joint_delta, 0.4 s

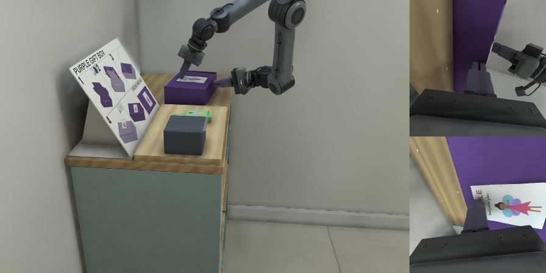R joints 31 -9 -59 42 -4 -49 -38, 540 89 90, 43 9 -90, -88 -17 -44, 0. L joints 14 -4 -119 25 75 -41 -15, 391 62 65, 97 5 -23, 23 5 97, 3. Torso joints 728. Base. Camera -179 1496 542, 36 -83 -42, -92 -40 1

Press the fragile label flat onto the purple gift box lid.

R469529498567495464504501 L496474491432449500563497 T499 B500500500
